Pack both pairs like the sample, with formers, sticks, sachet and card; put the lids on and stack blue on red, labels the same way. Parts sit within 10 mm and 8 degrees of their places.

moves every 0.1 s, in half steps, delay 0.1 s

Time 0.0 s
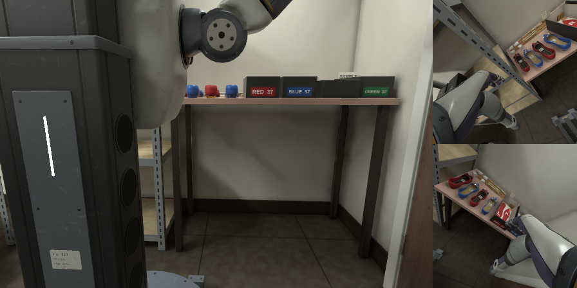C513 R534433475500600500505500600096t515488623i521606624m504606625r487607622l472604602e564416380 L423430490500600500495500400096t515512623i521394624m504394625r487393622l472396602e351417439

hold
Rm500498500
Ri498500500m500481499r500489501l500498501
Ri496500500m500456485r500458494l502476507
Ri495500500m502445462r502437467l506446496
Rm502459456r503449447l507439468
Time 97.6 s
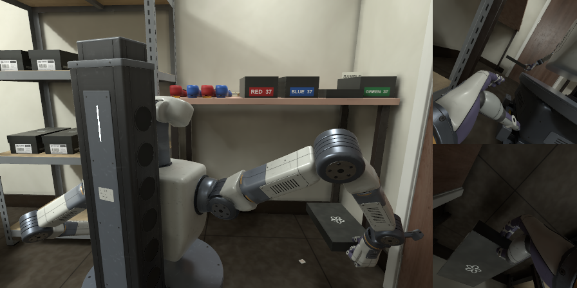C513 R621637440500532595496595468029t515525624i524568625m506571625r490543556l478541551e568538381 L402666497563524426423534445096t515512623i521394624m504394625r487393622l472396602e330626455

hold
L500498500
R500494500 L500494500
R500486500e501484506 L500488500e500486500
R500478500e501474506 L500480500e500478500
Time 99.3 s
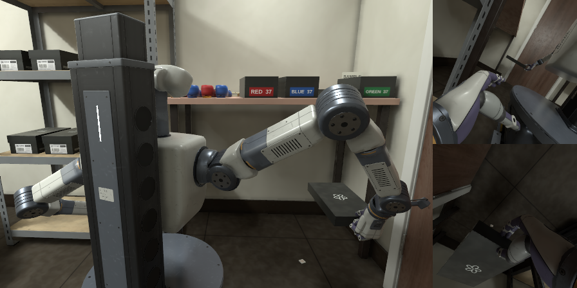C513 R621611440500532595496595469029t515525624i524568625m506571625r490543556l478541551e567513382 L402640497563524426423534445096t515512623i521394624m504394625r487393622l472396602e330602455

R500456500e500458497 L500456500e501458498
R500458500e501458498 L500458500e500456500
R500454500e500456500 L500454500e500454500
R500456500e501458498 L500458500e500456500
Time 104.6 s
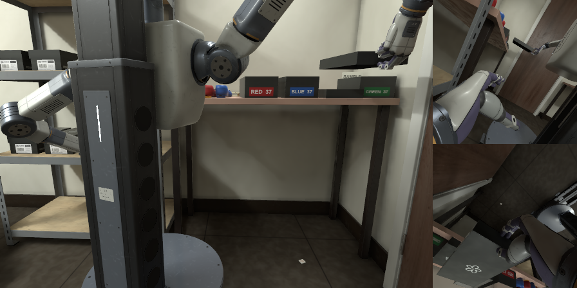C513 R628476449497532595497595468029t515525624i524568625m506571625r490543556l478541551e554424381 L402567497563524426423534445096t515512623i521394624m504394625r487393622l472396602e330526455

R519496604
R516498605
R518498606503498500500
R518498606e538502578
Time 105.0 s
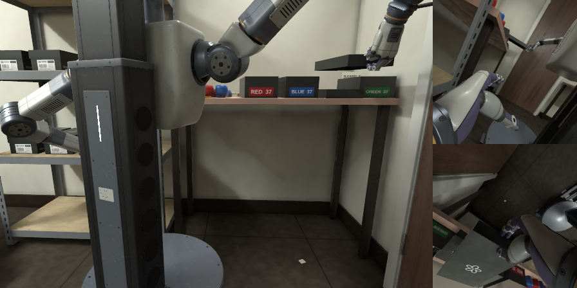C513 R632475471496533594498595467029t515525624i524568625m506571625r490543556l478541551e563426391 L402567497563524426423534445096t515512623i521394624m504394625r487393622l472396602e330526455

R518498603500498500500
R516496605
R516498605
R519498604503498500500
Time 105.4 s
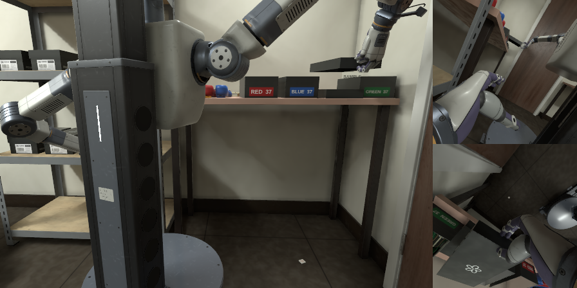C513 R635475492495533594498594467029t515525624i524568625m506571625r490543556l478541551e570427408 L402567497563524426423534445096t515512623i521394624m504394625r487393622l472396602e330526455

R519498604
R515500599
R513518582500500500500
R508538557
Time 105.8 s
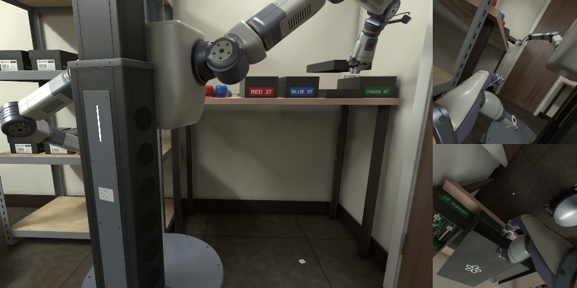C513 R639475513494533594498594467029t515525624i524568625m506571625r490543556l478541551e575431427 L403567497563524426423534445096t515512623i521394624m504394625r487393622l472396602e330526455

R505552531500500500500
R502554511e506510512
R500552500498500499500e505508503
R498546499
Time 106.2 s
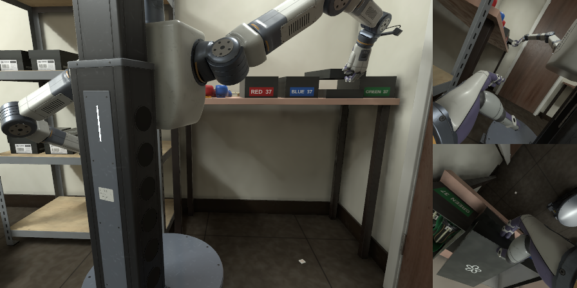C513 R640484521493533594498594467029t515525624i524568625m506571625r490543556l478541551e577436435 L403567497563524426423534445096t515512623i521394624m504394625r487393622l472396602e330526455

R498528499
hold
hold
hold
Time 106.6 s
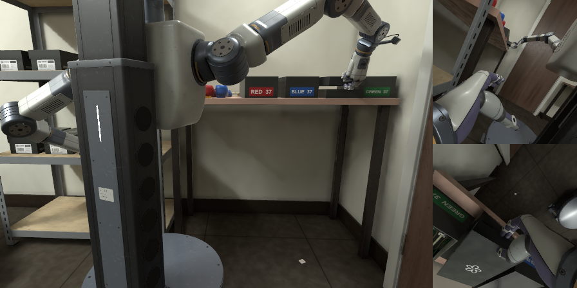C513 R640490521493534594498594466029t515525624i524568625m506571625r490543556l478541551e578437434 L403567497563524426423534445096t515512623i521394624m504394625r487393622l472396602e330526455

R500500500
R504504501
R507508500500500500500
R510510500
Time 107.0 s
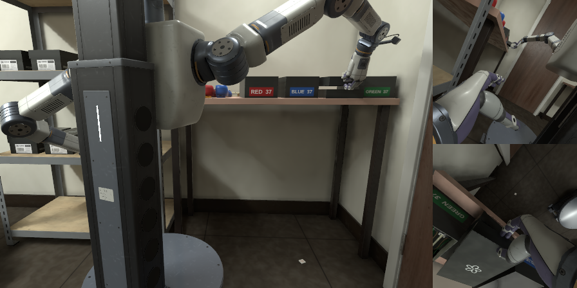C513 R640491521493534594499594465029t515525624i524568625m506571625r490543556l478541551e578437434 L402567497563524426423534445096t515512623i521394624m504394625r487393622l472396602e330526455

R507510500
R504510501500500500500
R501510498
R500508500
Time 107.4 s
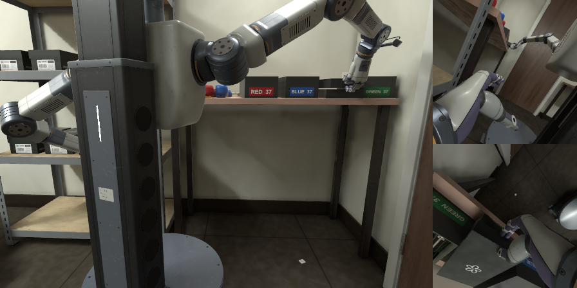C513 R642493521493535593499594465029t515525624i524568625m506571625r490543556l478541551e579439436 L402567497563524426423534445096t515512623i521394624m504394625r487393622l472396602e330526455

hold
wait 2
R500500500500500500500t502530490i498486496m499479490
Rt500511498i499495499m500492497
Rt500499500i500501500m500501500
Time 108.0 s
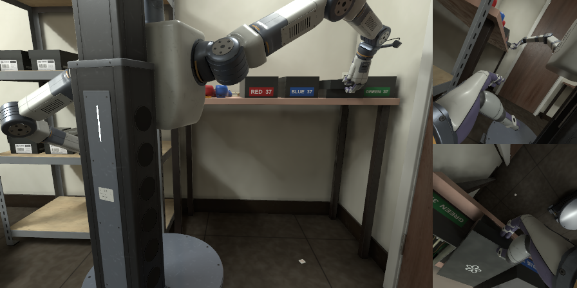C513 R642494521493535593498594465029t515525624i524568625m506571625r490543556l478541551e579439436 L402567497563524426423534445096t515512623i521394624m504394625r487393622l472396602e330526455

Rt500497500i500504500m500504500
Rt500496499i500505500m500506500
Rt500490500i500510500m500509500r500498504l500499502
Rt500493500i500507500m500504500l501498505
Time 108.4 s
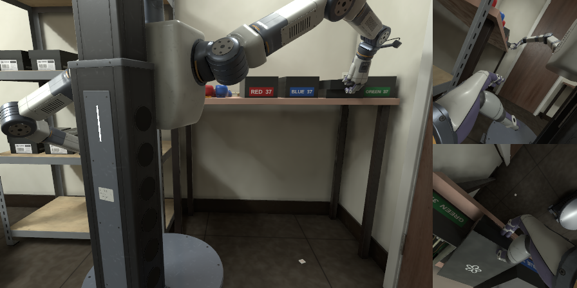C513 R642494521493535593498594465038t515521624i524572625m506576625r490543556l478541551e579439436 L402567497563524426423534445096t515512623i521394624m504394625r487393622l472396602e330526455

Rt500496500i500504500m500500501r500498507l500499504
Rm500498500
Rt500501500r500500504l500500502
R501500498r500500502
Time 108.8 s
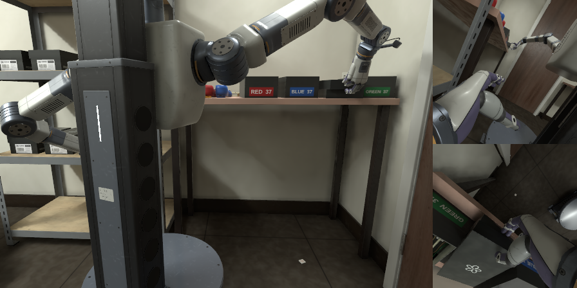C513 R642494521493535593498594465047t515516624i524578625m506578625r490540563l478540556e579439436 L402567497563524426423534445096t515512623i521394624m504394625r487393622l472396602e330526455

R500502493r500500502
R502502484r500500502l500500502
R500500468
R500496451
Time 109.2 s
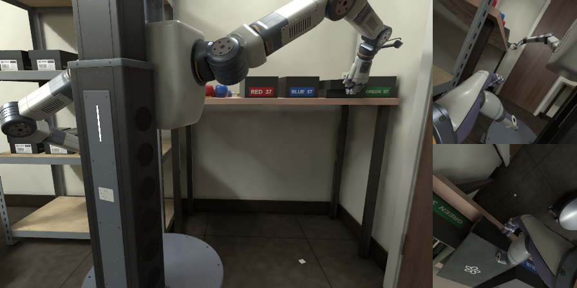C513 R642494519493535593498594465046t515516624i524578625m506577625r490540565l478540558e579439434 L402567497563524426423534445096t515512623i521394624m504394625r487393622l472396602e330526455

R502484428l501500501
R503474414
R502474421l501499501
R501480440e490486456
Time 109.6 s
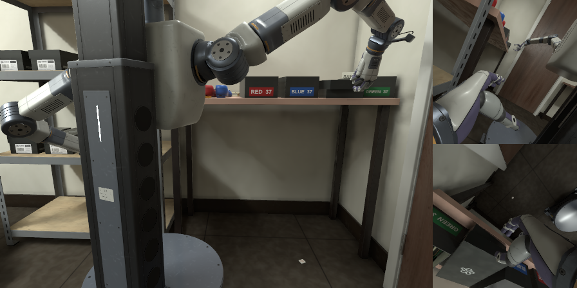C513 R642491504494535594499594465046t515516624i524578625m506578625r490541566l479540559e579436423 L402567497563524426423534445096t515512623i521394624m504394625r487393622l472396602e330526455

R500492468 L500500500
hold
R500500500
hold
hold
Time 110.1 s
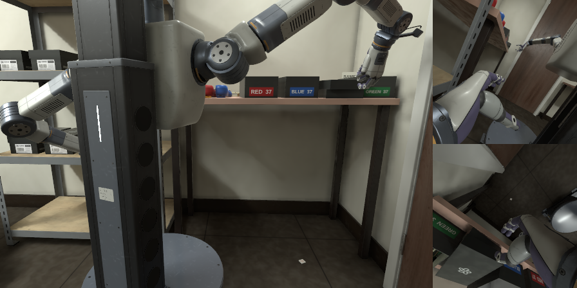C513 R642489498493535593498594465046t515516624i524578625m506578625r490541566l479539560e577434416 L402567497563524426423534445096t515512623i521394624m504394625r487393622l472396602e330526455

R500500500
hold
R503500500502502501500
R504502501505508503500
R510502503509514504500
R515504503516522509500
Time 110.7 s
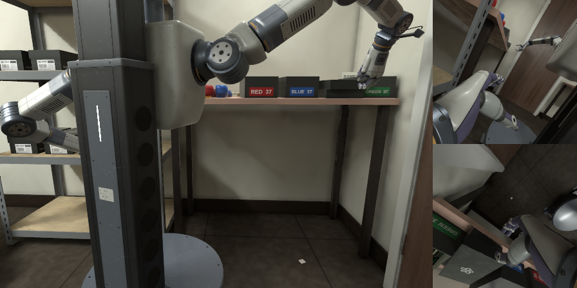C513 R643489498496533594496594467046t515516624i524578625m506578625r490541566l479539560e577435416 L402567497563524426423534445096t515512623i521394624m504394625r487393622l472396602e330526455

R520504502521532512500
R523508502526540519500
R528508502531548525500
R530512502537554531500e512534455
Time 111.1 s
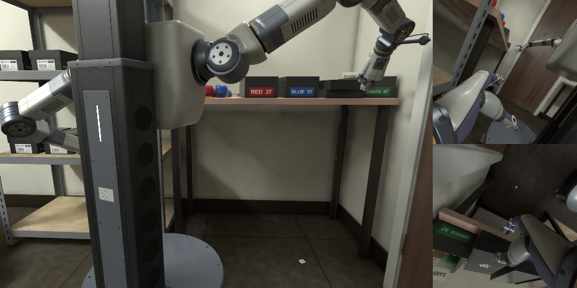C513 R648489499516519597481597484046t515516624i524578625m506578625r490541566l479539560e578437411 L402567497563524426423534445096t515512623i521394624m504394625r487393622l472396602e330526455

R532516500541560539500e514542449
R528520498545564547500e514546449
R525526496548566554500e512548452
R520536497550570560500e512554455
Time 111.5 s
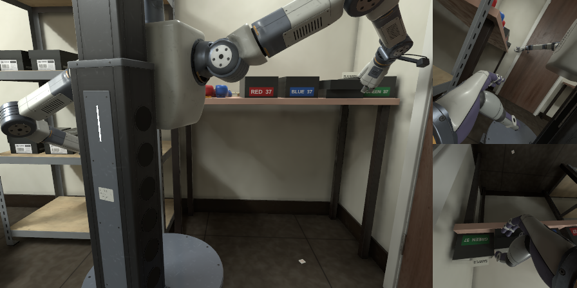C513 R655492499553502585456586526046t515516624i524578625m506578625r490541566l479539560e581444402 L402566497563524426423534445096t515512623i521394624m504394625r487393622l472396602e330526455

R515554493552572569500e515564459
R508580486549574576500e514568466
R501610478546576584500e516574474
R489628477542576586500
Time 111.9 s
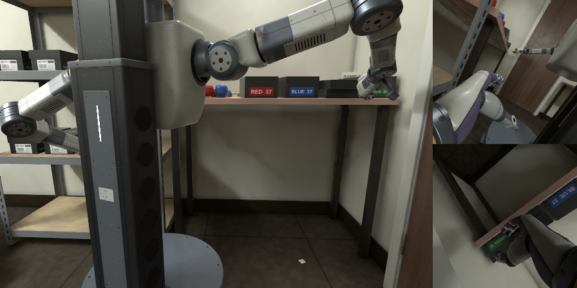C513 R659505495585514550449543574046t515516624i524578625m506578625r490541566l479539560e584456394 L402567497563524426423534445096t515512623i521394624m504394625r487393622l472396602e330526455

R474638481540574585500e514576490
R456640486538574581500e512576496
R440632494538572578500
R424622500534570576500
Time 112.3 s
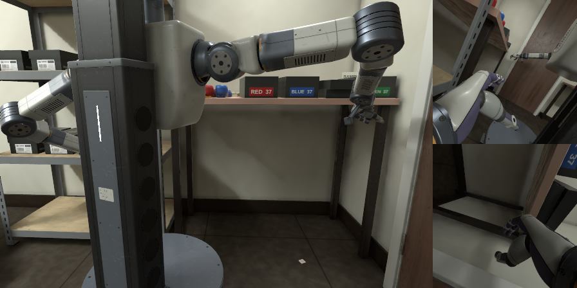C513 R653534491582556515484497599046t515516624i524578625m506578625r490541566l479539560e586471392 L403567497563524426423534445096t515512623i521394624m504394625r487393622l472396602e330526455

R413614505532570572500
R407604507528568564500
R401594511526566560500
R402578514522560552500e503558524
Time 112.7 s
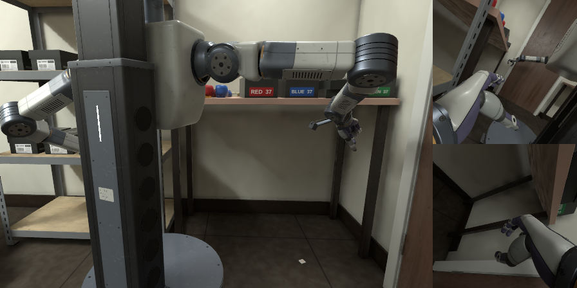C513 R634558491549587499538480591046t515516624i524578625m506578625r490541566l479539560e588486394 L402567497563524426423534445096t515512623i521394624m504394625r487393622l472396602e330526455

R403566512518556547500e502550528
R408552513515550540500e501540526
R415544509510544534500e500540524
R425534508508540527500e500534524
